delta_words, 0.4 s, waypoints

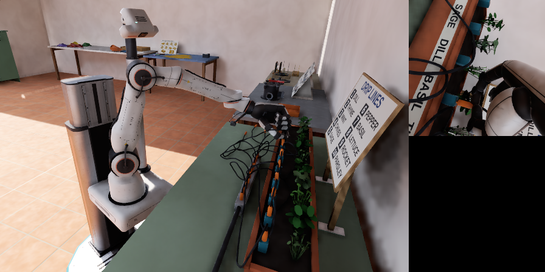R 370 440 939, 49 45 -75, 84 -1 54, 0, tips 26 59 153, 34 75 158, 9 64 89, -14 61 79, -31 60 72. Base. Camera 1420, 1 43 90, 100 -3 0

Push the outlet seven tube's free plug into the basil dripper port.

R left 4 down 7 ccw 1 tipleft 1t500512494i496486490m500499501r500500500l501499500 B500500500
